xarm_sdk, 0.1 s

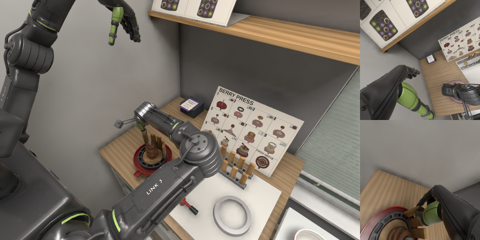R 463 68 1037, 3 -1 -100, 48 88 0, 0, tips 16 36 124, 16 56 125, 7 45 63, -10 42 56, -22 42 51. L 499 93 1440, -22 -3 -97, -97 -9 22, 96, tips 15 12 123, 21 -106 124, 4 -106 125, -13 -107 122, -28 -104 102. Base. Camera 107 -417 1651, 58 43 -69, 58 -81 -2
right.set_servo_cartesian([463.0, 67.8, 1037.5, 179.7, 1.5, 151.3])
right.set_gripper_position(0)
right.move_thumb(15.6, 36.0, 123.6)
right.move_index(16.4, 56.2, 125.1)
right.move_middle(6.6, 45.1, 62.8)
right.move_ring(-9.7, 42.3, 55.9)
right.move_little(-22.0, 41.8, 50.7)
left.set_servo_cartesian([499.1, 93.1, 1439.7, 167.0, -0.7, -84.8])
left.set_gripper_position(850)
left.move_thumb(15.1, 12.0, 123.1)
left.move_index(21.1, -105.6, 124.2)
left.move_middle(4.0, -106.2, 125.3)
left.move_ring(-12.5, -106.9, 121.5)
left.move_little(-28.1, -104.4, 102.2)
base.move(0.0, 0.0, 0.0)

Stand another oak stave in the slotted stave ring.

right.set_servo_cartesian([462.9, 67.6, 1033.4, 179.7, 1.6, 151.2])
right.move_thumb(16.9, 45.4, 120.2)
right.move_index(18.1, 46.8, 121.4)
right.move_middle(6.6, 45.1, 62.6)
right.move_ring(-9.8, 41.7, 56.5)
right.move_little(-21.4, 40.9, 51.3)
left.set_servo_cartesian([499.5, 93.5, 1439.5, 167.0, -0.7, -84.8])
